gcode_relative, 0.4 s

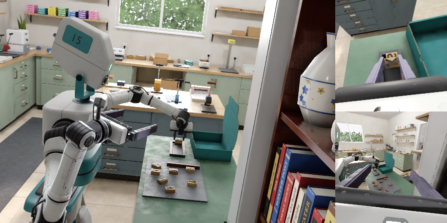R 330 -317 1330, 47 88 -7, 87 -48 -13, 128. L 498 636 924, -2 67 -75, 100 3 0, 44. Base. Camera 449 -1414 1704, -2 96 -29, 99 5 10

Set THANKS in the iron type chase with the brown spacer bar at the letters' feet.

T2 G91 G1 X-0.1 Y-0.6 Z-8.8 A0.0 B0.0 C0.0 S35.9
